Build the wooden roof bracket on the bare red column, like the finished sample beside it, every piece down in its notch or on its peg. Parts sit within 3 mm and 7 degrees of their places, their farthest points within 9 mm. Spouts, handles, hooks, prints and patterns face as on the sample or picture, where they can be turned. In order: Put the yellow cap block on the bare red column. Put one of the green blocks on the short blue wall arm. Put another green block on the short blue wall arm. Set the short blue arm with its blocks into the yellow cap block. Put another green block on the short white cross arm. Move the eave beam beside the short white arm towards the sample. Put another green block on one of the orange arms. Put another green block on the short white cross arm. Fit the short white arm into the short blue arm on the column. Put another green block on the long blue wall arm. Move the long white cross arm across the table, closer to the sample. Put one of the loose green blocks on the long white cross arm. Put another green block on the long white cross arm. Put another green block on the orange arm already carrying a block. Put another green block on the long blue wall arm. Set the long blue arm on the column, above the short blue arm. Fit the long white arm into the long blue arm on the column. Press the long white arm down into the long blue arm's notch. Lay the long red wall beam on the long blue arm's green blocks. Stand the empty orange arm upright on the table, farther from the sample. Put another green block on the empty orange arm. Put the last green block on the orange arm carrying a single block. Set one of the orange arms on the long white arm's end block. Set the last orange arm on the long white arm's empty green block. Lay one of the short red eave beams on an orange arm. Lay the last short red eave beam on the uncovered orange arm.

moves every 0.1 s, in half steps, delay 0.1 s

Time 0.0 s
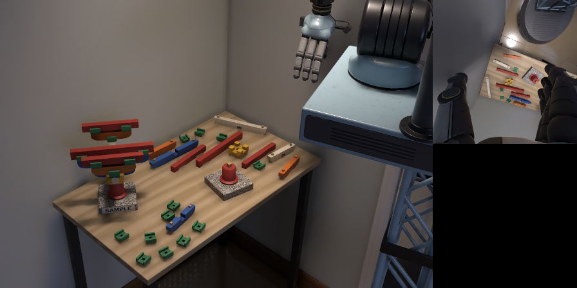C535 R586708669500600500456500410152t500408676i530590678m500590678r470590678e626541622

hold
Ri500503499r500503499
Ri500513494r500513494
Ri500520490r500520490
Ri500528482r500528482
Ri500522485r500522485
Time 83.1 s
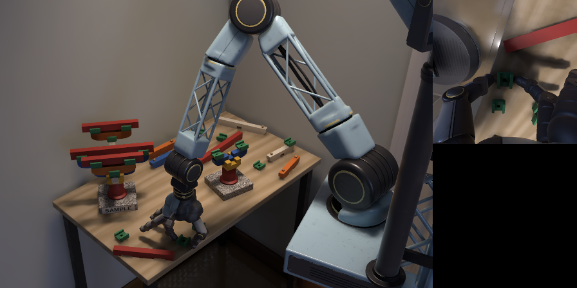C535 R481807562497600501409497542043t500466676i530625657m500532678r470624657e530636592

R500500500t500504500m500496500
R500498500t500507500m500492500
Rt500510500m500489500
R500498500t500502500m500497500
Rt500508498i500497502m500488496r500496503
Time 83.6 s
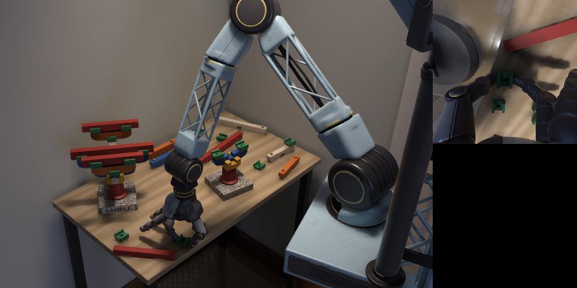C535 R481807562497600501409497542030t500472676i530625657m500525678r470624657e530636591

R500496500t500515495i500494505m500476490r500493506
R503484499t500521492i500492506m500468486r500492506
R504468500t500521492i500492506m500470487r500492506
R517454502500502500500t500522492i500492506m500469487r500492506
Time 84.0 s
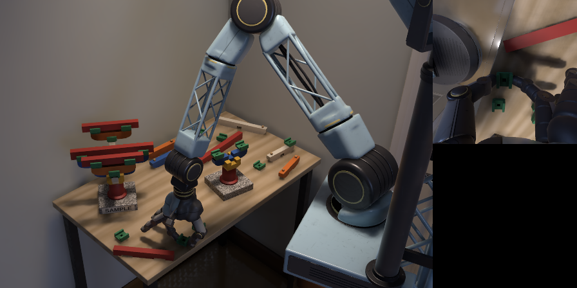C535 R481805562497600501409497542027t500473675i530618662m500523677r470617663e533633591

R530448507500508500500i500492505r500492505
R540456514500524500500i500492505m500469486r500492505e555458490
R545470522500544500500i500492505r500492505e546464486
R545482526498556499500i500492505m500468486r500492505
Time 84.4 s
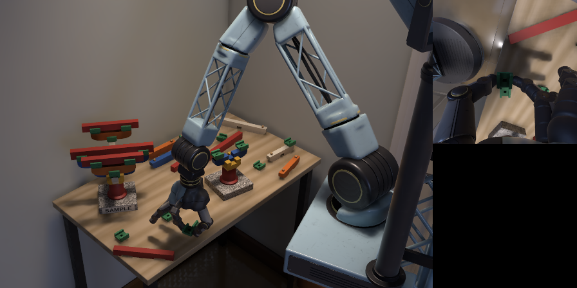C535 R488795564497600502415496553026t500474675i530609669m500523677r470608669e543625588

R542486527498562499500i500492505r500492504
R541488529500564500500i500491504r500491504
R540490528500564500500i500492504r500493504
R541492529500564500500
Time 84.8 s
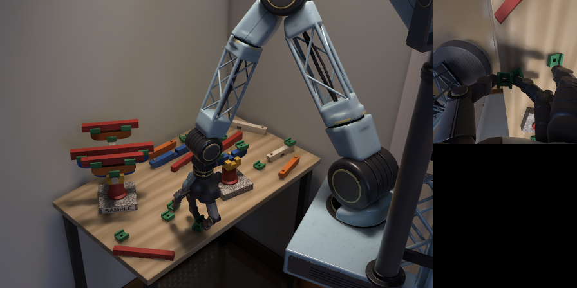C535 R497792570497600502448497585026t500474675i530598674m500523677r470598674e549618582

R540494532499564497500e520484488
R540494532499564497500e520486492
R540494532500564500500e519486490
R539494534502564501500e520486488
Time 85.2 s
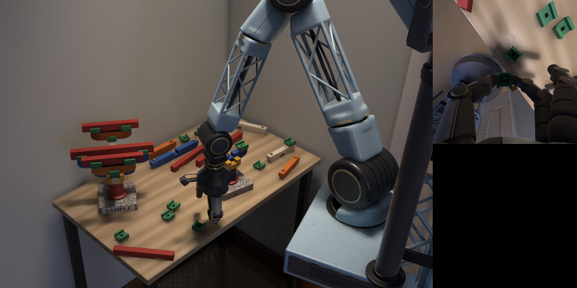C535 R506791577499600502494498600026t500474675i530595676m500523677r470595676e553615579

R540496535500564500500e519488490
R541496538500562500500e518490491
R541496538501562498500
R542496540501564498500
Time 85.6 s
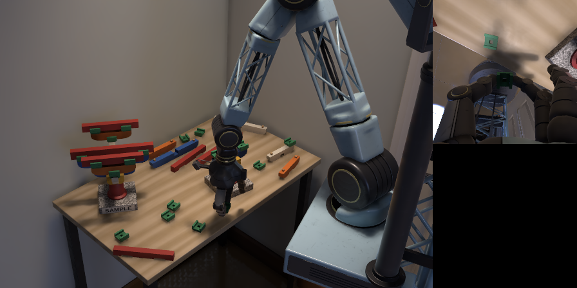C535 R515790585500600502540498591026t500474675i530595676m500523677r470595677e557613578

R542496540500564500500
R544496541500562500500
R545498544501562498500
R544498546501562498500
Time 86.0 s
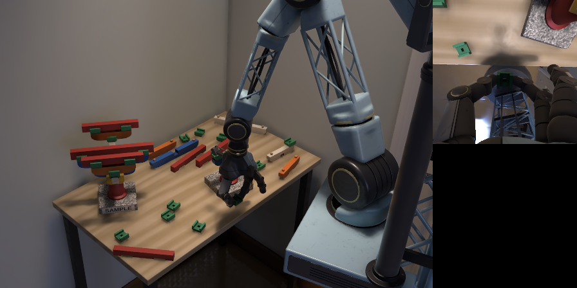C535 R524789593501600501578498563026t500474675i530595676m500523677r470595677e561611578

R545498547500562500500e525498513
R549498549500562500500e527498517
R549498553501562498500e524500515
R550498556501562498500e521500516
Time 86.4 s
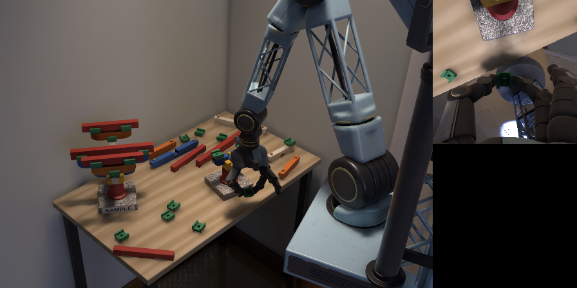C535 R534789604501600500598499520026t500474675i530595676m500523677r470595677e567611581

R552498559500562500500e523500517
R558498567500560500500e525502520
R560498570501558498500
R565500578501554498500
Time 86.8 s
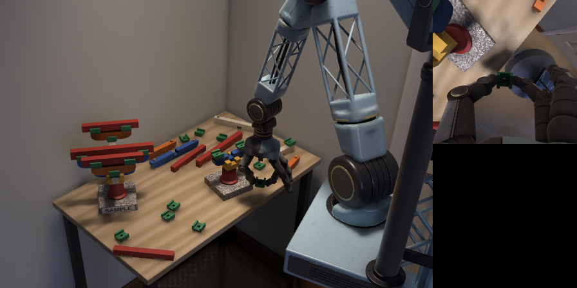C535 R546788617502600499597498475026t500474675i530595676m500523677r470595677e573612586

R570500587501548498500
R574502596500532500500e543514543
R575502603500516500500e551518549
R575504607501506498500e547522552
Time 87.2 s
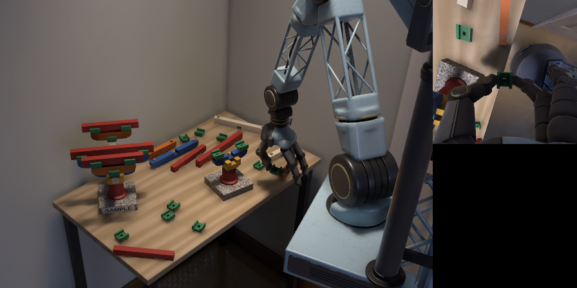C535 R561789636501600498585498447026t500474675i530595676m500523677r470595677e582615595

R568504606
R557508602
R545512594
R524516569
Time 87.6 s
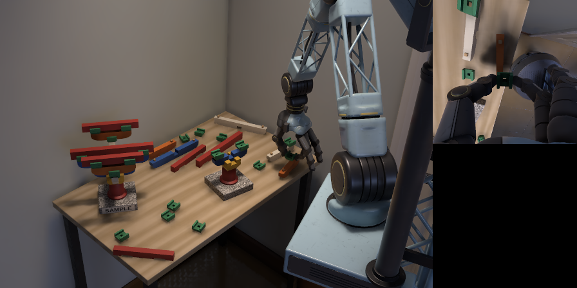C535 R575790659502600498584497446026t500474675i530595676m500523677r470595677e589621606

R509518543
R500516521
R501510507
R500504500
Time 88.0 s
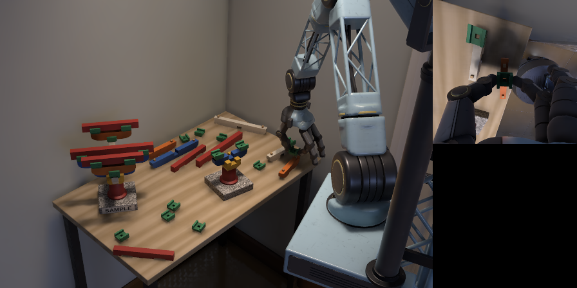C535 R577794667502600498584497446026t500474675i530595676m500523677r470595677e589625611

hold
hold
hold
hold
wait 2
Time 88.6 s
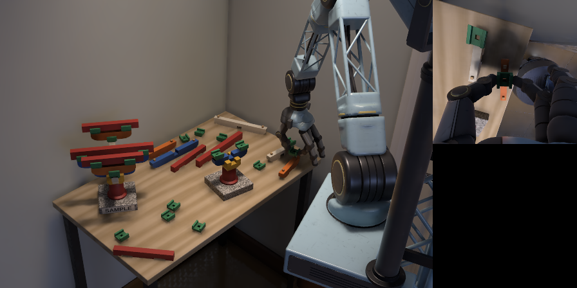C535 R577794667502600499584497446026t500474675i530595676m500523677r470595677e589625611

R506506510
R512512520e509514516
R514514521499498497500e509516518
R510512515e501512514
R503508508
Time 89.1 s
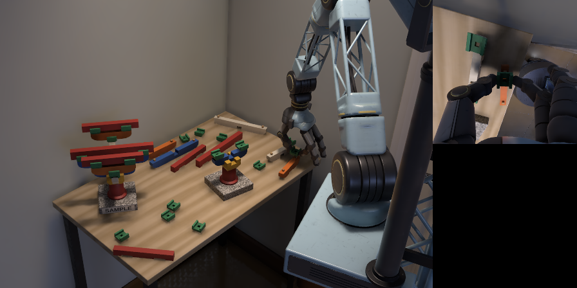C535 R579796671503600498585496447026t500474675i530595676m500523677r470595677e590628614

R501508503
R501510498
R499512497
R498514499
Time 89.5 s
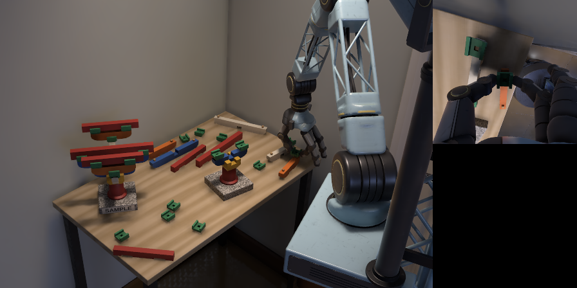C535 R579798671503600498585496447026t500474675i530595676m500523677r470595677e589629616

R500514500
R499512497
R499512497
hold
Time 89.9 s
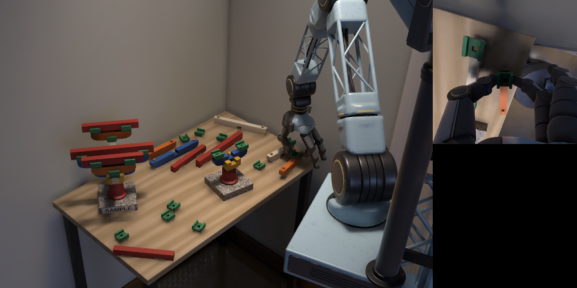C535 R579800671504600499585496447026t500474675i530595676m500523677r470595677e589630617

hold
R499502497
R498498499
hold
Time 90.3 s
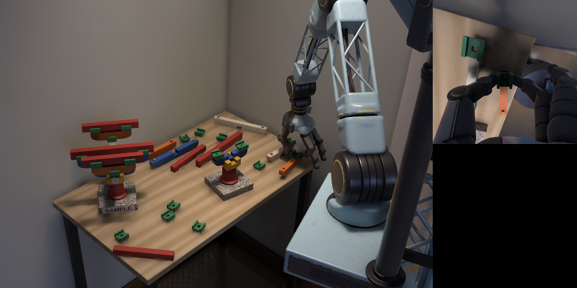C535 R579800671503600499585496447026t500474675i530595676m500523677r470595677e589630617

hold
hold
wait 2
R500498500t500511497m500483495
R499496502t500499500m500499500
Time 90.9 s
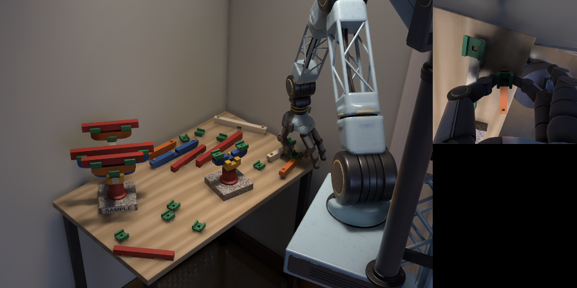C535 R579800671503600498585496447027t500474675i530595676m500523678r470595677e589630617

Rm500501500
hold
Rt500500499m500500499
R500498500t500499500
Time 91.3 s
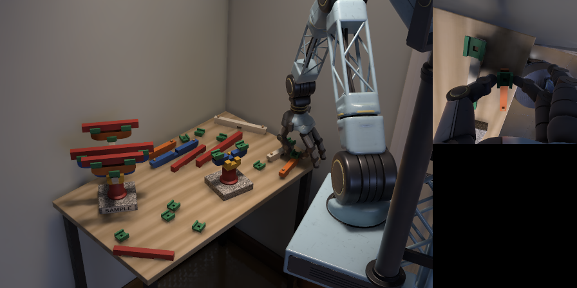C535 R579800672503600498585496447031t500472675i530595676m500526678r470595677e589630616

R500484500t500495500i500502499m500504500r500502499
R498470499t500493500i500515492m500507500r500515491
R494462499500494500500i500517491r500519489
R488464498500484500500t500497500i500516490m500503500r500519488
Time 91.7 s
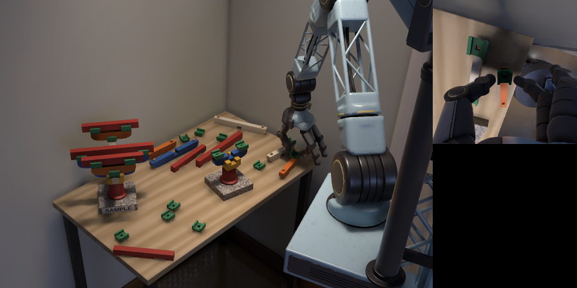C535 R578794671503600499585496448042t500466675i530606671m500531678r470606670e589627613

R483472498500468500500i500516489r500517488e515482481
R480480494502452501500i500513490e518488487
R478488495502442501500i500510492r500508494e518492491
R475492496502438501500e516494495
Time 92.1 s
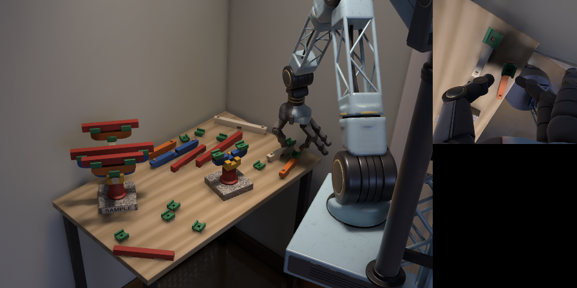C535 R574790671503600501598497478043t500465675i530622660m500532678r470623659e592624610

R476496494502436501500i500504496r500502498e519496499
R476498494502436501500e521498500
R476498494502436501500e524500501
R475498496501436503500i500504496
